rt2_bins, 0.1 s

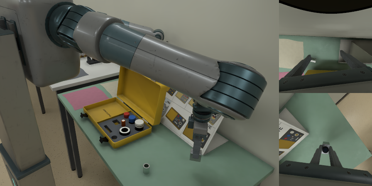R 385 -490 111, 0 -1 -100, -86 -51 0, 29. L 722 29 176, 0 0 -100, 0 -100 0, 128. Base. Camera -258 -808 743, 62 63 -47, 71 -70 1

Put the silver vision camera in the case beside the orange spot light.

0 123 142 129 128 128 121 255 128 128 128 128 128 128 0 128 128 128
